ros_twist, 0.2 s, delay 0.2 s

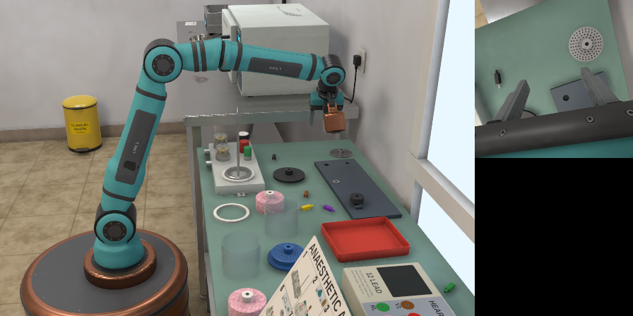R 772 268 151, -5 34 -94, 99 14 0, 77. Base. Camera 685 -1605 849, -11 90 -41, 99 11 -1

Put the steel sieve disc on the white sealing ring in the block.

twist: {linear: {x: 0.112, y: 0.097, z: -0.145}, angular: {x: 0.04, y: 0.00, z: 0.01}}
gripper: {position: 0.072}
cmd_vel: {linear: {x: 0.000, y: 0.000}, angular: {z: 0.00}}
